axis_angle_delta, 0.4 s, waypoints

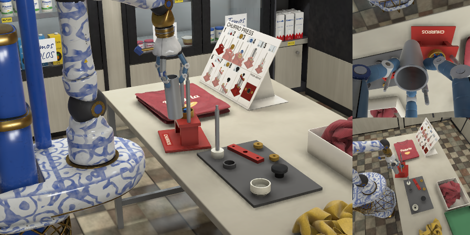R 358 90 257, 8 -2 -100, 67 74 3, 43, tips 0 -29 146, 26 15 146, -26 16 146. Camera -276 -1585 851, 33 87 -37, 93 -37 -4

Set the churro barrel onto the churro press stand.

position: 0.5 7.8 2.7; rotation: -0.08 -1.00 -0.04 1.3; gripper: 2.8; thumb: 0.0 1.6 -0.6; index: -1.9 -1.2 -0.9; middle: 2.0 -1.2 -0.9
